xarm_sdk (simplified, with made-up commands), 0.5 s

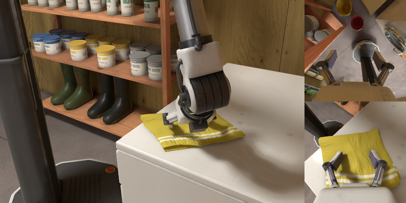R 385 -494 864, 4 73 -69, 100 -3 2, 78. L 564 248 987, 0 0 -100, 0 -100 0, 96. Camera 214 -1146 1252, 12 89 -44, 99 -16 -4
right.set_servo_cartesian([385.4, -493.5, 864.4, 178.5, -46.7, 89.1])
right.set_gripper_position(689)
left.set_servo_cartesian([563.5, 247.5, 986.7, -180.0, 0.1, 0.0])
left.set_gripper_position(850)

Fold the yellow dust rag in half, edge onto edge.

right.set_servo_cartesian([363.8, -501.6, 861.1, 180.0, -46.4, 66.9])
right.set_gripper_position(679)
left.set_servo_cartesian([563.8, 246.9, 986.8, -179.9, 0.1, 0.0])
